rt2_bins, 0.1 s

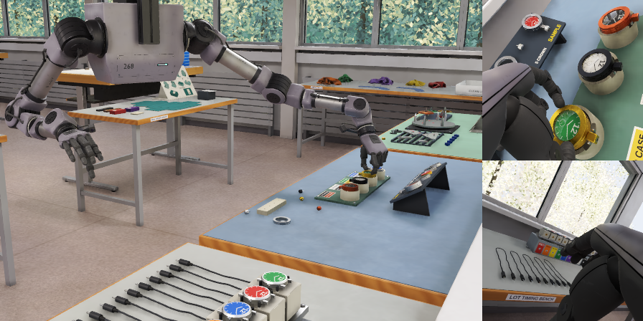R 363 -300 190, 61 13 -78, 79 -16 59, 96, tips 15 -12 123, 26 105 124, 5 106 125, -16 106 122, -40 102 103. L 483 663 51, 0 0 -100, -96 27 0, 27, tips 14 -19 110, 23 -75 110, 5 -45 63, -12 -43 56, -28 -40 51. Base. Camera 1738 -786 563, -79 56 -24, 58 82 1

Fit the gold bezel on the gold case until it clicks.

0 128 128 128 128 128 128 0 128 128 128 128 128 128 128 128 128 128 128 128 128 128 128 128 128 128 128 128 128 224 128 130 129 128 126 130 128 128 128 128 128 128 128 128 128 128 128 128
